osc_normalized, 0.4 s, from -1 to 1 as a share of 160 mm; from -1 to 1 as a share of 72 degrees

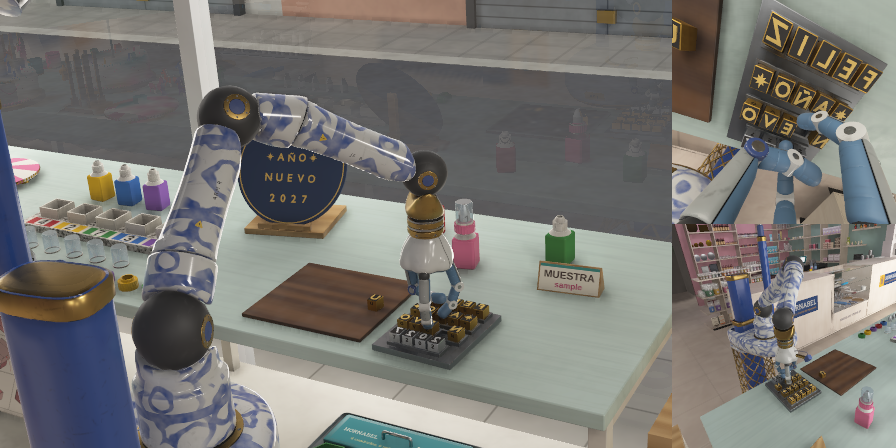R 470 -223 51, -2 2 -100, -28 -96 -1, 35, tips 0 28 103, 24 12 145, -18 13 147. Base. Camera -1085 -830 938, 83 41 -39, 41 -91 -9

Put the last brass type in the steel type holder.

[0.126, 0.240, 0.103, -0.003, -0.007, 0.025, 0.53, 0.000, 0.000, 0.000, -0.029, -0.018, 0.012, -0.009, -0.009, 0.000, 0.000, 0.000, 0.000]
